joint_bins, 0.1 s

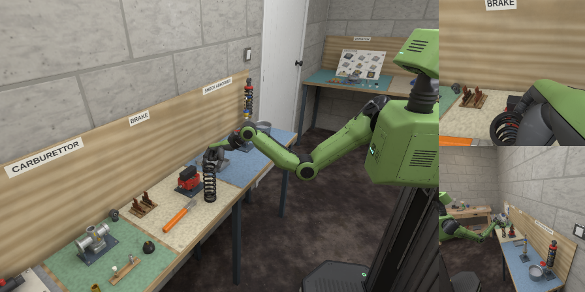R joints 41 -6 88 -80 44, 706 -78 175, 29 50 -82, 86 -51 -1, 30, tips 15 16 125, 15 76 125, 6 45 63, -10 42 56. Torso joints 626. Base. Camera 479 791 768, 18 -86 -48, -98 -19 -3

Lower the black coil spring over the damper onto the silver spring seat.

128 128 128 128 128 39 128 128 128 128 128 128 128 128 128 128 128 128 128 128 128 128
